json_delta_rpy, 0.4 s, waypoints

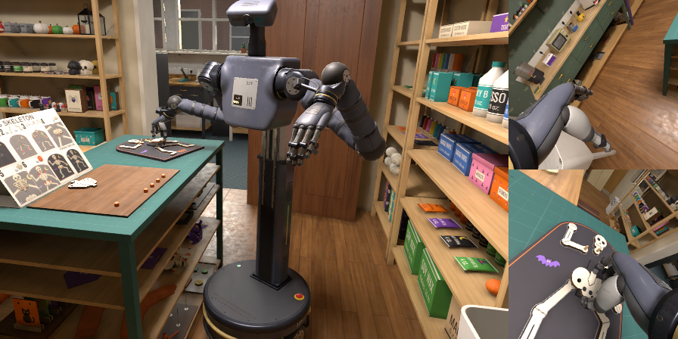R 70 -634 923, 0 0 -100, 18 -98 0, 35, tips 15 13 124, 15 80 125, 6 45 63, -10 43 56, -22 41 51. L 409 460 1126, 0 0 -100, -100 0 0, 96, tips 15 12 123, 21 -106 124, 4 -106 125, -13 -107 122, -28 -104 102. Base. Camera 1185 927 1382, -74 -60 -32, -64 77 3

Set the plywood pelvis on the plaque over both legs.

{"right": {"position": {"x": 0.3, "y": 0.0, "z": -7.6}, "rotation": {"roll": 0.0, "pitch": 0.0, "yaw": 1.3}, "grip": 0.20, "thumb": {"thumb_x": 0.7, "thumb_y": 14.6, "thumb_z": -1.8}, "index": {"index_x": 1.8, "index_y": -14.8, "index_z": -2.0}, "middle": {"middle_x": 0.0, "middle_y": 0.0, "middle_z": -0.1}, "ring": {"ring_x": -0.1, "ring_y": -0.5, "ring_z": 0.5}, "little": {"little_x": 0.7, "little_y": -0.8, "little_z": 0.7}}, "left": {"position": {"x": 0.8, "y": 0.7, "z": 0.5}}, "base": {"forward": 0.0, "left": -0.1, "turn_left": 0.0}}
